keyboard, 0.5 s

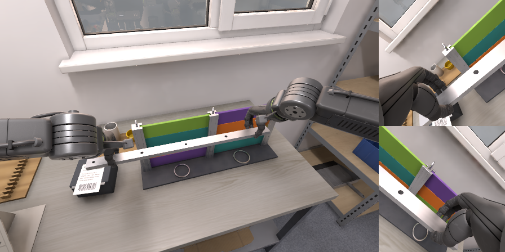R 198 392 420, -1 100 0, -26 0 96, 23, tips 12 19 104, 20 55 106, 5 55 105, -8 36 47, -18 35 42. L -204 391 312, 0 100 0, 26 0 -96, 23, tips 12 -20 104, 20 -55 105, 5 -56 105, -9 -35 47, -18 -35 42. Base. Head -15 41. Camera 604, 0 66 75, 100 0 0

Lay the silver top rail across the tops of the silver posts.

R> d57 r47 w81 x15 L> d57 r48 w80 x15
